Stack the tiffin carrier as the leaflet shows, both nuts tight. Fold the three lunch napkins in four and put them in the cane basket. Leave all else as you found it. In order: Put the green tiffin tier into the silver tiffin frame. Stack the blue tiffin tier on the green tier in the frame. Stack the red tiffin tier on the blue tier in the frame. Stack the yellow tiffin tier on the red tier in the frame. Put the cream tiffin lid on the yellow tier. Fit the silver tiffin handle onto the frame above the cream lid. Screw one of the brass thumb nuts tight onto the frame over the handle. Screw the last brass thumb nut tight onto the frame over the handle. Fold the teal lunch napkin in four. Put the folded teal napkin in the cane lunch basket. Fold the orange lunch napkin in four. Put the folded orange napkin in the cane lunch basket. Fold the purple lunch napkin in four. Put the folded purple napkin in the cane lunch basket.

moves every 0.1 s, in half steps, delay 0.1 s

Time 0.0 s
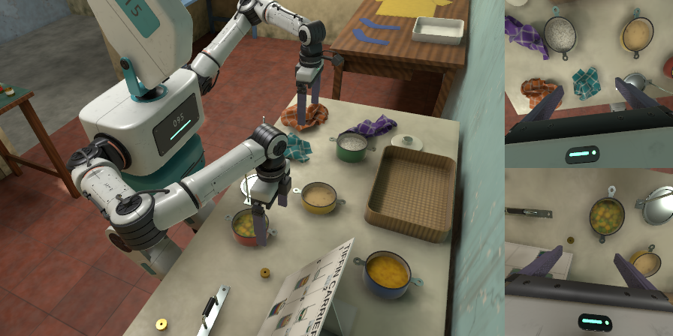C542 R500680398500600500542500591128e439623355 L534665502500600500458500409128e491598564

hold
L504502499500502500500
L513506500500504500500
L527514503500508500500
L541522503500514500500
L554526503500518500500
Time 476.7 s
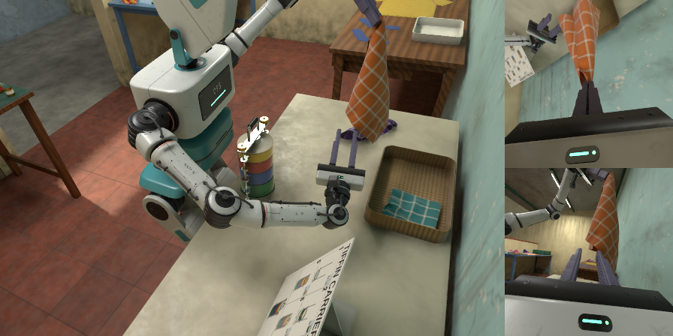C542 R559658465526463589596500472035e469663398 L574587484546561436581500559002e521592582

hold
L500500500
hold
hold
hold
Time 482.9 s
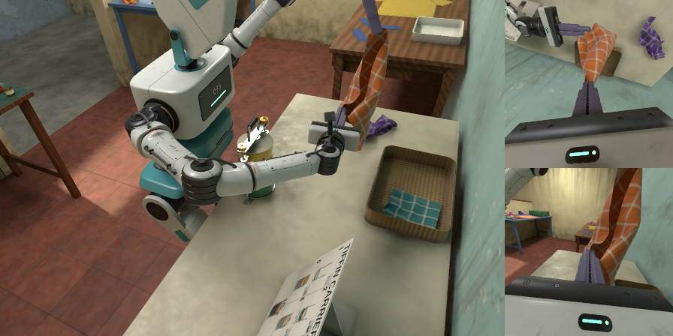C542 R555647474532515594595503468002e463628386 L576596487530586459510540591002e519584561

R489494469480502508500e484446499 L503520505498476525500
R487494468480502508500 L503520503498476525500
R489494469481502506500 L505522504497476522500
R492496468481500506500 L505524504497476522500
R492494468480500508500 L503524505498476525500
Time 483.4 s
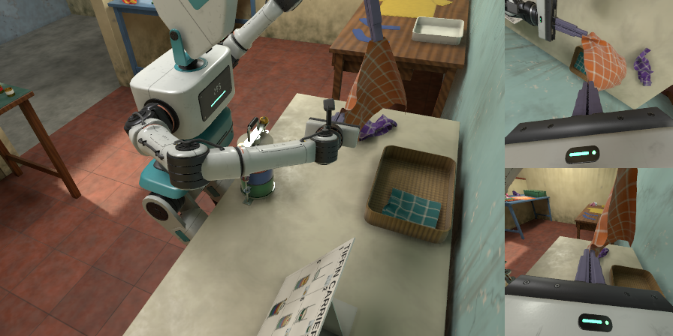C542 R552646465532534589594503466002e458615386 L577602489519591462479541589002e521586554

R494494468480502508500 L503524503498476525500
R494494466480502508500 L503524503499476523500
R494494466481502506500 L503524503499476523500
R496492467479500506500 L505526504499478523500
R496492467480500508500 L503528503499478523500
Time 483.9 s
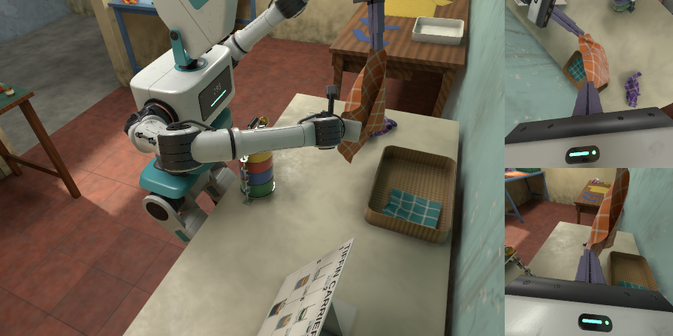C542 R550644456530552580593502464002e456606389 L578609490506593464451534580002e523590547

R498492468480502508500e501464522 L503530503497478520500
R498492468481502506500 L503530503497478520500
R500490468481502506500 L503528503497478522500
R503492467480502508500 L504530499499480523500
R503490467480502508500 L504532501499480521500
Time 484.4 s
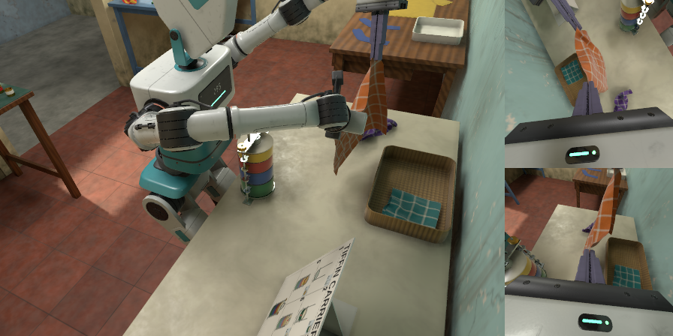C542 R550641447527568569592502462002e457598395 L579617490494592461429523567002e526595543

R504488470481502506500 L502532501498480518500
R505488472481502506500e516492520 L503532503498480518500
R506488470480502508500 L504534501498482518500
R506490468480502508500 L503534499498482518500
R509488473481500506500 L502532501499484516500e511516525
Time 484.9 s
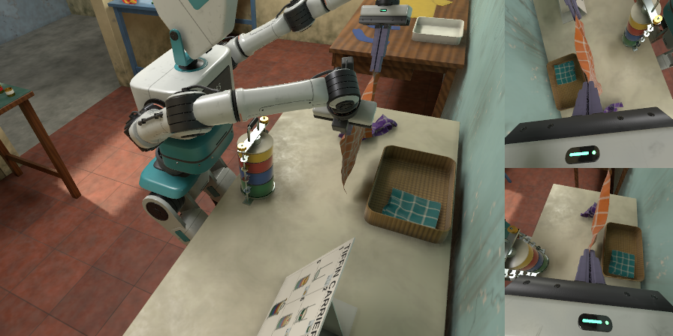C542 R551638438522581555592502460002e462594402 L580626490485589458415510552002e530601548

R509488478484500505500 L502530501497486514500e511514523
R509492480485502506500 L503528499498488512500e510516520
R508492484488502504500e520504521 L503524499499490510500e509514516
R506492487489502503500e518508515 L500520500499492508500
R503496491493500502500e513506513 L500512500
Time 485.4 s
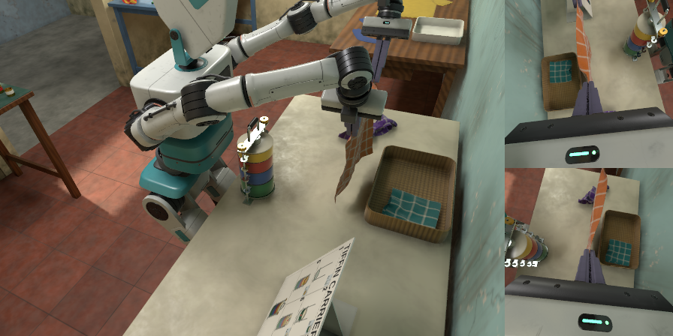C542 R554635433519588543591500459002e468594409 L580634490480587455409501542002e533605553

R502498494496500501500 L500506500499498502500
R501498498497500501500 L501504498
L500502500
hold
hold
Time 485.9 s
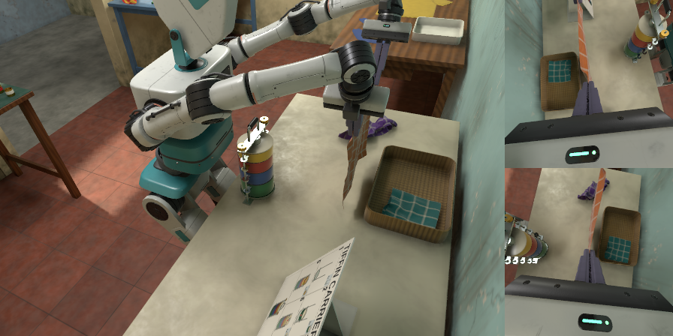C542 R554635432518589541591500459002e469595411 L580635490480587454409500541002e533605554

hold
L500500500
hold
hold
hold
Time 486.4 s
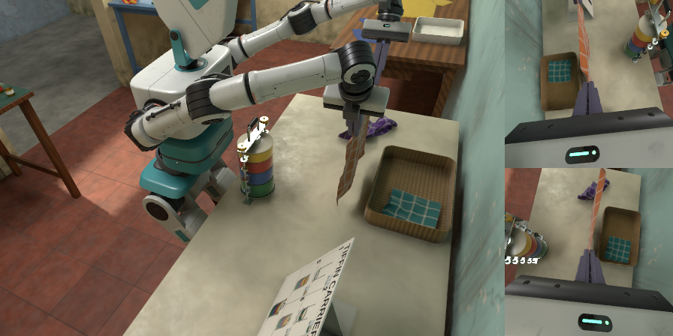C542 R554635432518589541591500459002e469595411 L580634490480587454409500541002e533605554

hold
hold
hold
hold
hold
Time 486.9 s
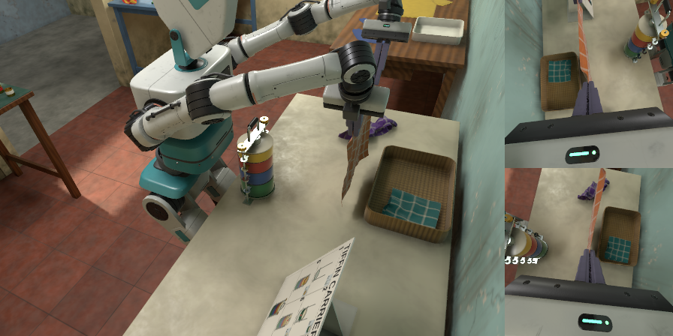C542 R554635432518589541591500459002e469595411 L580634490480587454409500541002e533605554

hold
hold
hold
hold
hold
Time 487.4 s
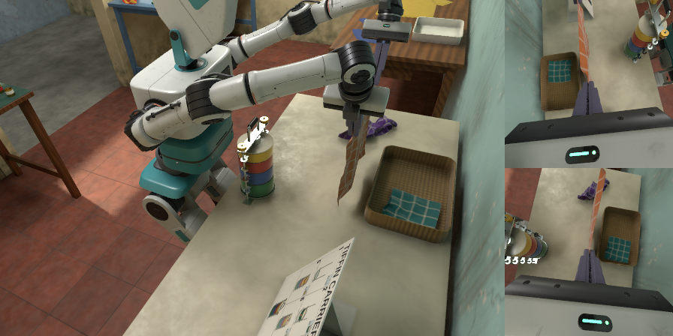C542 R554635432518589541591500459002e469595411 L580635490480587454409500541002e533605554

hold
hold
hold
hold
R503502499
L503502499
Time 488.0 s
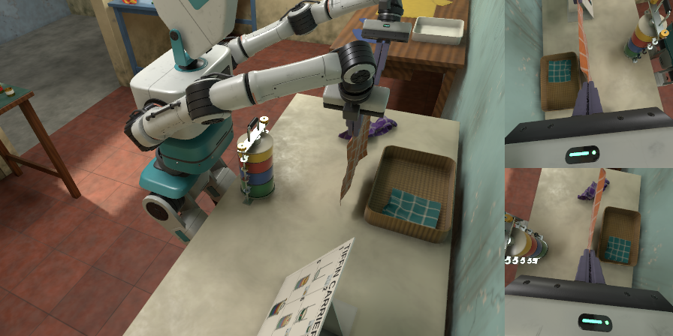C542 R554635432518589541591500459002e470595411 L580634490480587454409500541002e533605554

R505506497 L505506497
R508510496 L508512496
R509514497 L509514497
R509518497 L508516496
R508518496 L508516496
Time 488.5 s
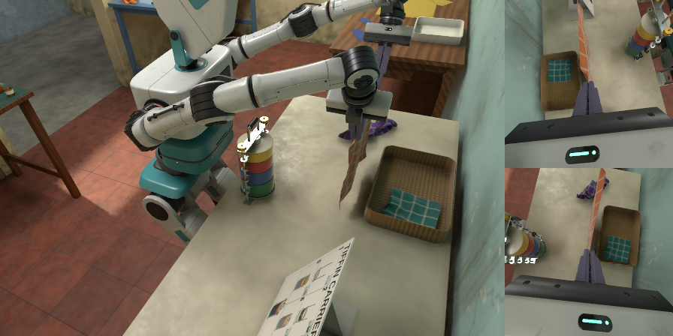C542 R556639431518589541591500459002e471597411 L582638489480587454409500541002e533607551

R505516497 L505518497
R501518498 L503518499
R497518501 L499518502
R495518503 L495518503
R491518503 L492518504
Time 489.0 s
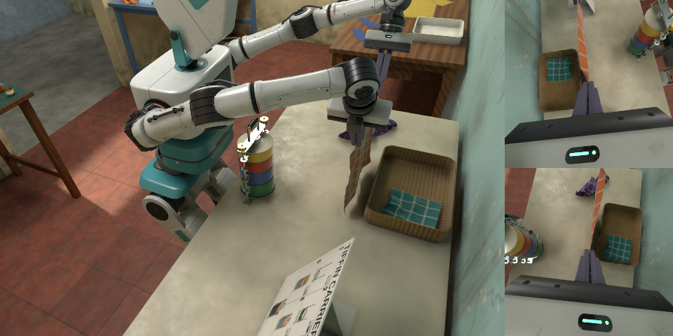C542 R556643431518589541591500459002e470598409 L582643489480587454409501541002e535609555

R488518504 L487518506
R485518508 L482520509
R480520508 L480520510
R476522509 L478522510e498504544
R473524510 L475524511e498506544
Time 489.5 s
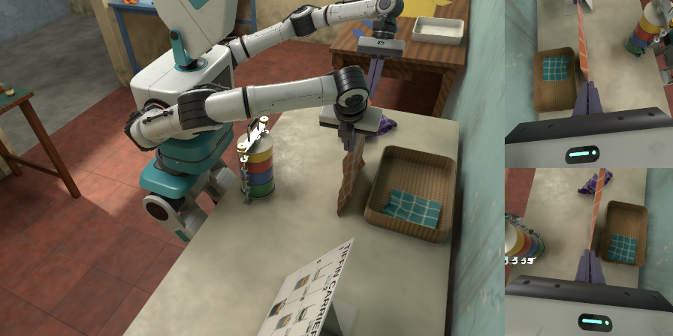C542 R551649433518589541591500459002e464596403 L578648491480587454409501541002e535611567

R472526514 L472526514e494508549
R470530515 L470530515
R465532516 L467532516
R461534516 L463534517
R458538518e468508468 L460538518
